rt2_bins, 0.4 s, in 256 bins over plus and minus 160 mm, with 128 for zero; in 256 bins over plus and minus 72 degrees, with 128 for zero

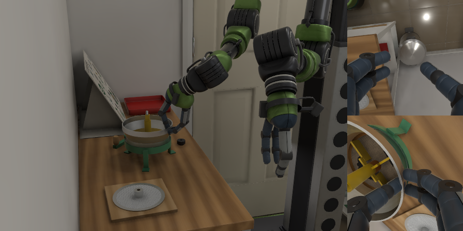R 518 154 120, 23 -16 -96, -78 56 -28, 0, tips 0 -8 144, 12 5 145, -12 5 145. L 387 610 208, 0 0 -100, 17 98 0, 39, tips 0 29 146, 12 -28 147, -12 -27 147. Base. Camera 737 1267 569, -19 -92 -34, -98 20 -1

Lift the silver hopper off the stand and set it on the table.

0 127 128 164 128 128 128 255 128 128 128 128 128 128 128 128 128 128 128 128 128 128 128 174 128 128 128 128 128 128 128 128 128 128 128 128
